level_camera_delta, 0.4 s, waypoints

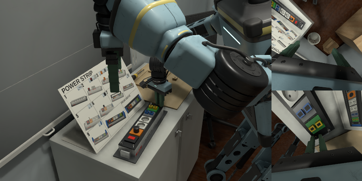R 97 681 1031, 5 100 4, -67 0 74, 14. L -56 294 574, 0 100 0, 1 0 -100, 110. Base. Camera 753, -1 51 86, 100 2 0

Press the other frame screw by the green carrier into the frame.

R461498523494456505500 L500500500 B500500500
